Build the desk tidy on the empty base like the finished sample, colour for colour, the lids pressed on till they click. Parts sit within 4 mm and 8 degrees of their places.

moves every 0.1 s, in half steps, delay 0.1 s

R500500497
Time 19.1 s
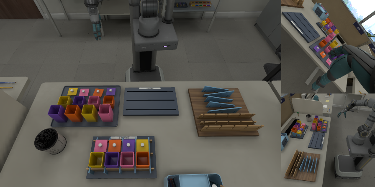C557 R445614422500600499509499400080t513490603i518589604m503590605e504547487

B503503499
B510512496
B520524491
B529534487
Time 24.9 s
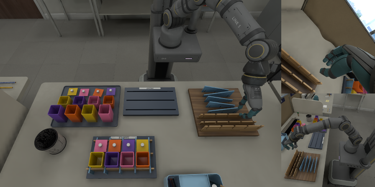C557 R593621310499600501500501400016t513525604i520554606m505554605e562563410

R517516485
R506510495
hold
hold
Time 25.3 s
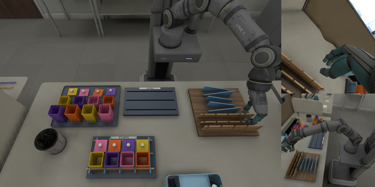C557 R597624308500600500500500400016t513525604i520554606m505554605e565568406

hold
hold
hold
R497498500
R494498500
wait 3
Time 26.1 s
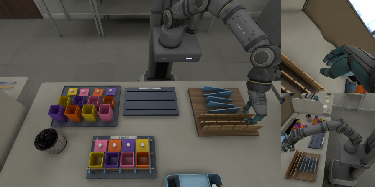C557 R596624308500600500500500400016t513525604i520554606m505554605e564568406

hold
R500508500e501510502
R500524500e501526502
R500544500e500542500
R497558500e500550500
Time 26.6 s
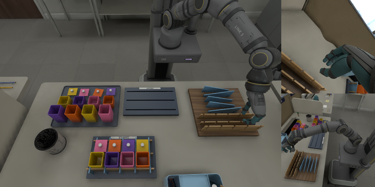C557 R596628308500600500500500400016t513525604i520554606m505554605e565572406

R497560500e500552500
R497554500e500552500
R498550501e500552500
R498546501e500552500
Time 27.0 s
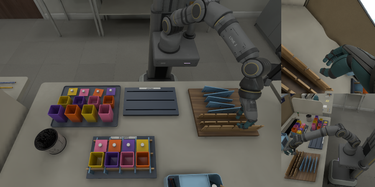C557 R596638308500600500500500400016t513525604i520554606m505554605e565581406

R497536500e498548501
R499520498
hold
hold
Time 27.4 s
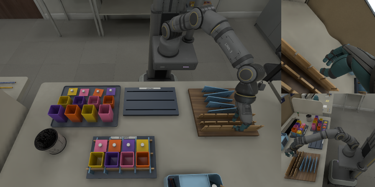C557 R596643307500600500500500400016t513525604i520554606m505554605e565587406

hold
hold
R498502501
R500516506
R499534508
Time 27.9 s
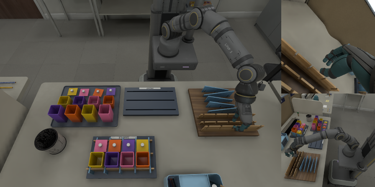C557 R596644308500600500500500400016t513525604i520554606m505554605e565587406

R499550508
R498556504
R498550501
R498540501
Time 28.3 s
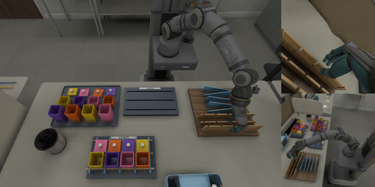C557 R596651309500600500500500400016t513525604i520554606m505554605e565587406

R498524501
hold
hold
hold
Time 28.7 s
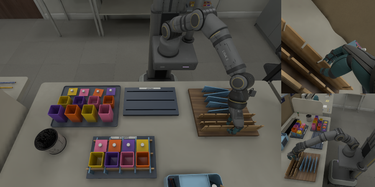C557 R596656309500600500500500400016t513525604i520554606m505554605e566588405

Rt500502500i500496500m500497500
Rt500504500i500494500m500495500
Rt500504500i500494500m500495500
Rt500504500i499494500m500495500
Rt500504500i499494500m500495500
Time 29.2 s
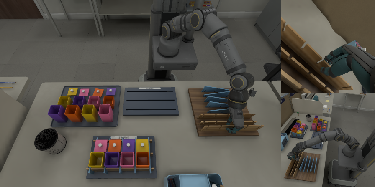C557 R596656309500600500500500400006t513529604i520548606m505548605e566588405

Rt500504500i500494499m500495499
Rt500502500i500497499m500495500
Rt502516494i498491496m499493496
Rt504532482i495484492m498487491
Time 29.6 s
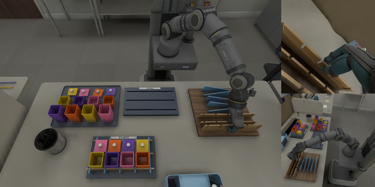C557 R596656309500600500500500400001t513530605i520544605m505544606e566588405

Rt507541471i493478488m498481486
R499494498m498482487
R500470500t506539472i492477487m497481487
R496444501
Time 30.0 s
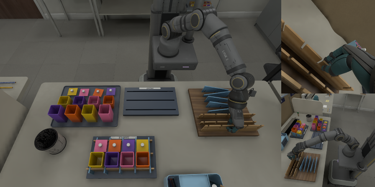C557 R596655309500600500500500400000t513533604i521544606m505544604e566588406

R477424507502498499500m498480487
R452422513
R418438522504500499500
R392460529506500498500
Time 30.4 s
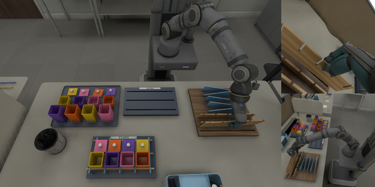C557 R592643310500600501501501400000t513533603i521544606m505545605e563584408

R372478533
R366490535506500498500
R364494537
R364496537506500498500
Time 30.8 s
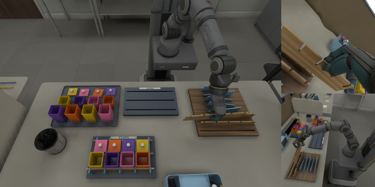C557 R567640317502600504500504400000t512534603i521544606m505545605e550575417

R364496537
R366496535507500499500t507538473i492476486m498479485
R367496537
R366496535507500499500
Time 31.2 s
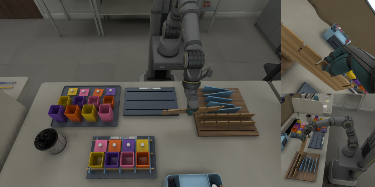C557 R544639324502600507501507400000t512534603i521544606m505545605e542571422

R366496535
R366498535506498498500
R369504536
R375512533506500498500
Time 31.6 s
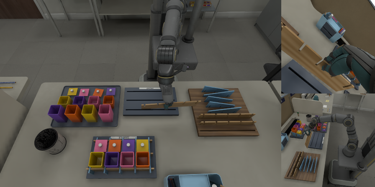C557 R521639330503599510501510400000t512534603i520544606m505545605e536571425

R401526526
R434538518
R465544509503500500500
R487544503
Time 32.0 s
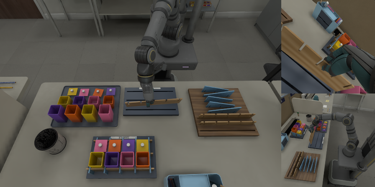C557 R507644334504599512501512401000t512534603i520544606m505545605e531572423

R496530501501500502500
R500514500
hold
hold
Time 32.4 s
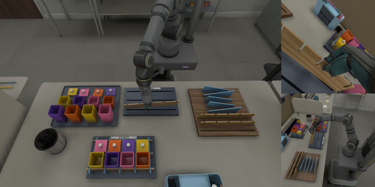C557 R506648334504599512501512401000t512534603i520544606m505545605e530573422

hold
R500500500
R502500499
R502502499
Rt508538474i492475485
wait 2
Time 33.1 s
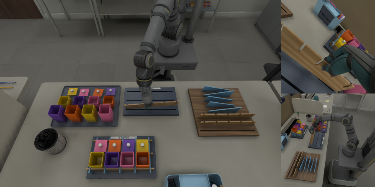C557 R507649334504599512501512401000t513533603i520544606m505545605e530573422

R500500500499500498500
R500504500496502498500
R498508501493506495500
R498512501490510495500
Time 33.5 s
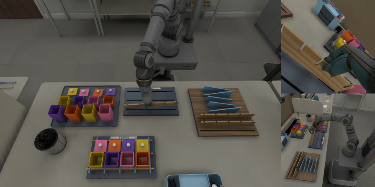C557 R507649334504599511501511401000t513533603i520544606m505544605e530573423

R498512501490510495500
R498512501492506497500
R498512501
R499510498
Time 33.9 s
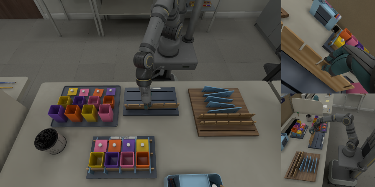C557 R506651334507600505496505400000t513533603i520544606m505544605e529573424

R500506497496500498500
R500504500489500499500
R497502505482502500500
R494502511479502500500
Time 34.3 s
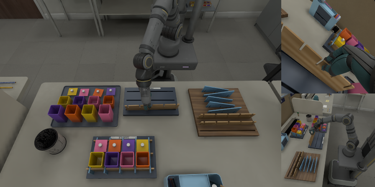C557 R506653334508600501496501400000t513533603i520544606m505544605e529572425

R492504512480502499500
R494506511483500502500
R498508510487500503500
R502510509490500506500
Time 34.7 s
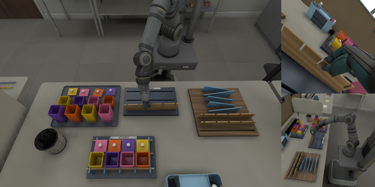C557 R505654336507599489495490401000t513533603i520544606m505544605e527571429

R504512505494500505500
R505514503495500507500
R504510502
R504506502
